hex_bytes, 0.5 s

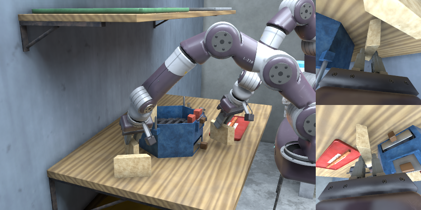R 236 421 1139, -31 85 43, -81 0 -58, 22. L -93 427 1008, -22 79 57, -93 0 -36, 22. Base. Camera 513, 0 29 96, 100 1 0

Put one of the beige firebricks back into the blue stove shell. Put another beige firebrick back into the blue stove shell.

3447C3651800800800DFB4856D25FC6E7810691FFF800800800
